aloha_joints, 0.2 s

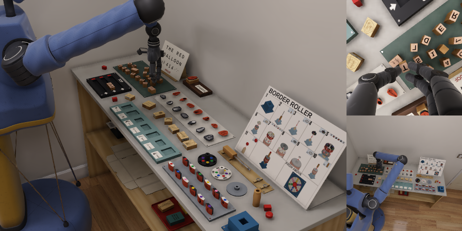R joints 117 19 -115 110 -67 19 117, 689 4 70, 0 0 -100, 46 89 0, 10, tips 0 -17 176, 15 18 178, -15 13 176. Torso joints 534. Base. Camera 147 -1937 1065, 27 81 -52, 95 -32 0
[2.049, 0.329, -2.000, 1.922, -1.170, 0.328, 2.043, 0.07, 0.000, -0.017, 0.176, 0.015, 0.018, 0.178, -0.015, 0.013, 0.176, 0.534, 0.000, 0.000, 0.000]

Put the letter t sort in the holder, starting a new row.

[2.055, 0.321, -1.967, 2.010, -1.154, 0.317, 2.093, 0.00, 0.000, -0.012, 0.174, 0.015, 0.010, 0.175, -0.015, 0.013, 0.176, 0.536, 0.000, 0.000, 0.000]
